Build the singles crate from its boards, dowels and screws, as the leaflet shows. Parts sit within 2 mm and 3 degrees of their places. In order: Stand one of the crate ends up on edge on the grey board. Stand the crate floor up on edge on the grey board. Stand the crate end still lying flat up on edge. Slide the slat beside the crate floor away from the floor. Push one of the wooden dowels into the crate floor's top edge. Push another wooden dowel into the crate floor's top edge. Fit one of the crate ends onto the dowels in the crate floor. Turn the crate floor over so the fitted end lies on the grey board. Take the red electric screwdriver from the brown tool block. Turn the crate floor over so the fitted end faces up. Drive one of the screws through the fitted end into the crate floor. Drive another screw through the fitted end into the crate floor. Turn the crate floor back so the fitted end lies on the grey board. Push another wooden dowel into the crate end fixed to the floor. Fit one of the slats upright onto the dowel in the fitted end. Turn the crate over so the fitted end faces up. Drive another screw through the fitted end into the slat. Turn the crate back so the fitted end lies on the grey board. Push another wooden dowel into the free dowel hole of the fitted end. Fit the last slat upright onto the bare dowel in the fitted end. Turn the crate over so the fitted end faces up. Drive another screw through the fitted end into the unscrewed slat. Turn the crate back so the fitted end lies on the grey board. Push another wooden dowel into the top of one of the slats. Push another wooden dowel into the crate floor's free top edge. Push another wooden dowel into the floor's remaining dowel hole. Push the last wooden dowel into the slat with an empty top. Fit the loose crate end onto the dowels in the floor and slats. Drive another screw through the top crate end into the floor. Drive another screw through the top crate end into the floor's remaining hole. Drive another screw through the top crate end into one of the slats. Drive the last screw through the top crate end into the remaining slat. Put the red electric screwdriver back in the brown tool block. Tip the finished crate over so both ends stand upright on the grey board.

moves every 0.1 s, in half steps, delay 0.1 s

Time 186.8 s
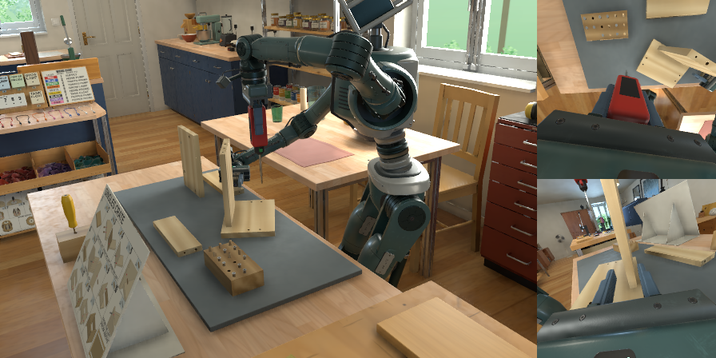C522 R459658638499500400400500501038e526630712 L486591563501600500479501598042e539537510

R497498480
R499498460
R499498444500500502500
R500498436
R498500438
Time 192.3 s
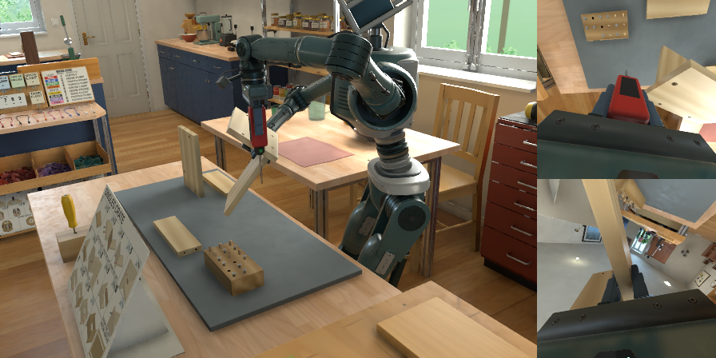C522 R483629619498501400583555498018e523609734 L486591563501600500479501598042e539537510

R518480500494498454500
R518482502496500454500
R518484500496500454500
R516490500495498460500
R512500500496498470500
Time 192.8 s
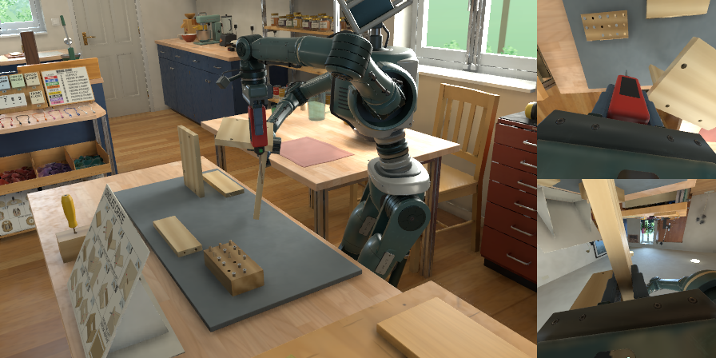C522 R487625618498500400599513498018e523604737 L486591563501600500479501598042e539537510

R508510501496500484500
R506514499495500495500
R504508499496500501500
hold
hold
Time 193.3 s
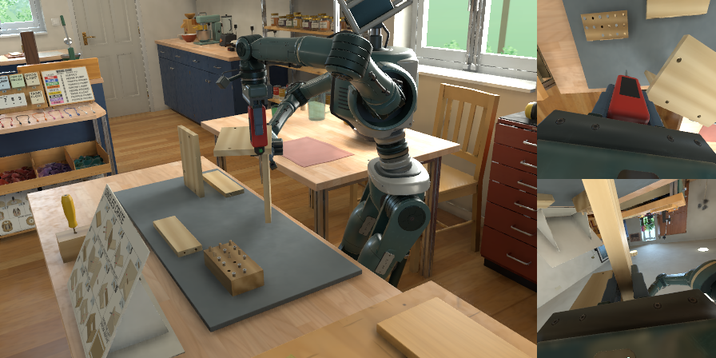C522 R489628618498501400600500498018e523604736 L486591563501600500479501598042e539537510

hold
hold
R500494500
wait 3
R502500500494500501500
R502508500492500501500
R502514502
R502510500494500501500
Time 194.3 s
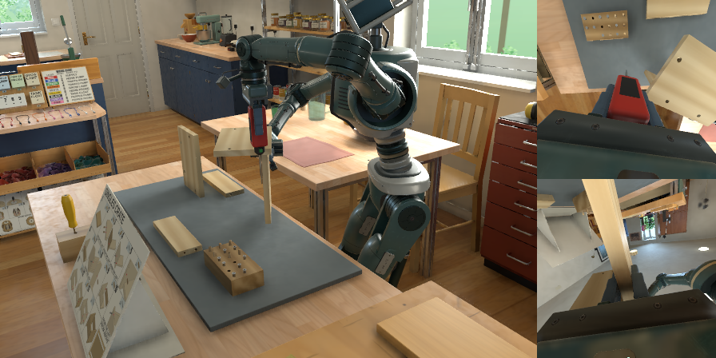C522 R489630619498499400600500498018e524606736 L486591563501600500479501598042e539537510

hold
R502496500
R502496500
R502500500
R502500500
